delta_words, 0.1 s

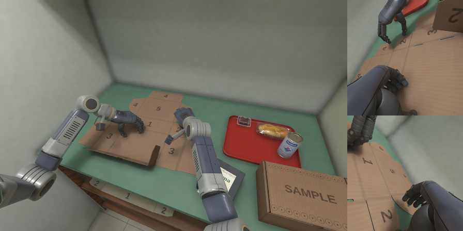R 5 562 529, 4 90 43, -41 -38 83, 57, tips 10 9 124, 21 81 125, 4 82 125, -12 82 122, -27 84 109. L -231 575 493, 0 100 1, -94 0 -34, 52, tips 15 -14 124, 21 -81 125, 4 -80 125, -12 -82 122, -28 -84 109. Base. Camera 1411, -4 69 72, 100 6 0

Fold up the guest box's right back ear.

R left 4 up 5 away 1 tipaway 0 close 14t509505500i500499500m500499500r500500500l500500500 L left 1 down 16 near 1 tipnear 1 tipleft 1 open 9t500506501i500496501m500498501r500500500l500501500 B500500500
